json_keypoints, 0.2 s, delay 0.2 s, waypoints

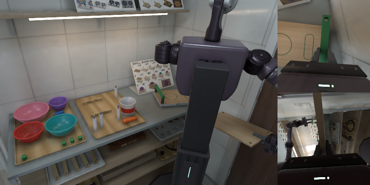R 150 -387 41, 70 70 -14, -10 -10 -99, 12. L 618 -18 125, 30 15 -94, 44 -90 0, 25. Base. Camera -909 110 823, 85 21 -48, 26 -97 2
{"right": {"points": [66.3, -471.7, 57.6, 151.7, -385.9, 56.8, 148.4, -388.9, 25.1]}, "left": {"points": [581.9, -35.6, 237.5, 628.3, -37.9, 124.6, 608.3, 2.5, 124.6]}, "base": [0.0, 0.0, 0.000]}

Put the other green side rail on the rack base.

{"right": {"points": [67.0, -471.9, 56.3, 151.8, -386.5, 52.5, 150.1, -388.1, 32.6]}, "left": {"points": [581.2, -37.5, 233.7, 622.1, -29.0, 120.7, 613.1, -10.9, 120.7]}, "base": [-0.5, -0.1, 0.000]}
